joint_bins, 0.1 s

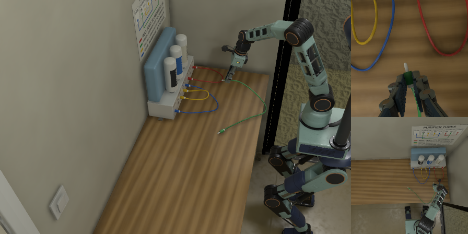R joints -7 21 -42 112 36 45 -65, 490 -195 106, 29 4 -96, 16 -99 1, 14. Torso joints 272. Base. Camera 261 1439 1472, 22 -67 -71, -96 -26 -6

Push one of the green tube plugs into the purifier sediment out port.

128 128 128 128 128 128 128 0 128 128 124 128
